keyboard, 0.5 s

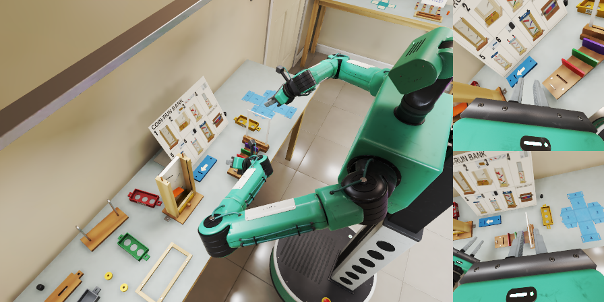R 181 846 954, -53 78 33, 53 0 85, 22. L 15 1023 756, -56 62 56, 81 55 20, 21. Base. Camera 1936, 0 78 63, 100 1 0

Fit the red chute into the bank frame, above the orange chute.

R> w1 L> d55 f27 w79 i10 q30 l22
